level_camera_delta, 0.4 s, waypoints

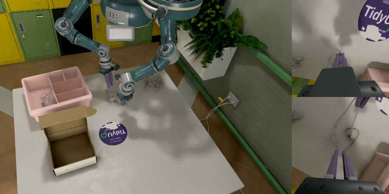R -114 950 976, 15 98 -9, -67 3 -74, 14. L -28 949 839, -8 97 23, -75 9 -66, 3. Camera 1762, 7 72 69, 99 -10 0

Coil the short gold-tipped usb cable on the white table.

R560499497506469515506 L500500500500500500497
